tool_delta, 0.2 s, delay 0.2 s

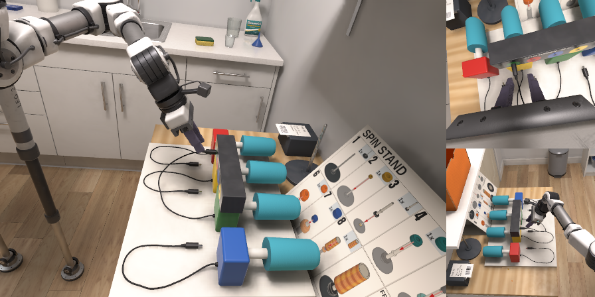R -11 395 583, 53 85 4, 7 0 -100, 30. Camera 553, 7 57 82, 99 -13 0

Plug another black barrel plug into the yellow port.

R449536526
